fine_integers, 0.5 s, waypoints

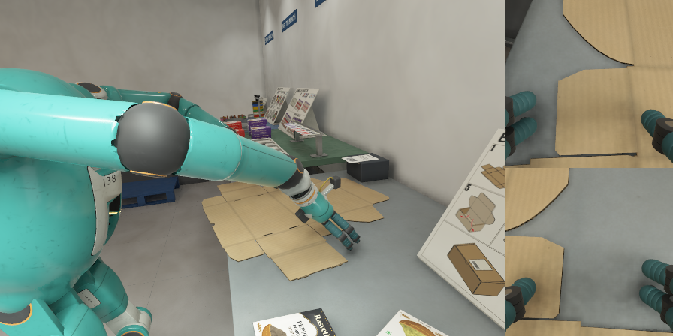R 674 -145 826, 57 20 -80, 25 -97 -7, 85, tips 0 -52 146, 12 51 147, -12 49 146. L 596 265 826, 60 2 -80, 13 -99 8, 85, tips 0 52 146, 12 -50 147, -12 -50 146. Base. Camera 402 -735 1197, 12 95 -29, 98 -16 -9
67392,-14491,82603,-28285,-3311,-9361,8531,0,-5235,14558,1151,5062,14654,-1152,4949,14641,59550,26471,82612,29432,2314,9760,8519,0,5188,14559,1151,-5032,14696,-1152,-5049,14584,0,0,0

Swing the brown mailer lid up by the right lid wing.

63236,-17823,82372,-28536,-2786,-8934,8766,0,-5206,14505,1152,5041,14653,-1151,5397,14722,57527,23114,82464,29343,2290,9421,8627,0,5271,14614,1152,-5002,14690,-1152,-5190,14744,2,17,-2
